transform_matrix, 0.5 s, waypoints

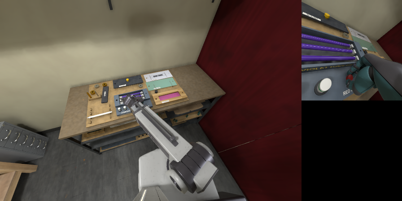R 573 232 880, -1 1 -100, 83 -55 -1, 11, tips 14 34 122, 23 59 122, 6 60 123, -8 28 65, -17 31 57. Base. Camera 27 165 1658, 60 -6 -80, -9 -100 0
matrix: 0.553 0.833 -0.006 0.573 0.833 -0.553 0.010 0.232 0.005 -0.010 -1.000 0.880; gripper: 0.011; thumb: 0.014 0.034 0.122; index: 0.023 0.059 0.122; middle: 0.006 0.060 0.123; ring: -0.008 0.028 0.065; little: -0.017 0.031 0.057
base: 0.000 0.000 0.000

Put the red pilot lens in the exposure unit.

matrix: 0.565 0.825 -0.009 0.573 0.825 -0.565 0.009 0.232 0.003 -0.012 -1.000 0.880; gripper: 0.019; thumb: 0.014 0.029 0.122; index: 0.024 0.066 0.123; middle: 0.006 0.067 0.123; ring: -0.008 0.028 0.066; little: -0.017 0.031 0.058
